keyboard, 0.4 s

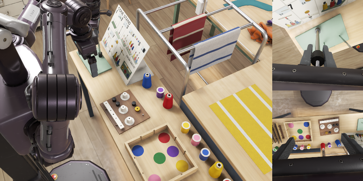R -171 706 641, 0 100 0, -48 0 88, 110. L -239 1113 1239, 0 100 0, -3 0 -100, 23. Base. Camera 1327, 0 81 59, 100 0 0

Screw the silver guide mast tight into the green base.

L> e38 x10
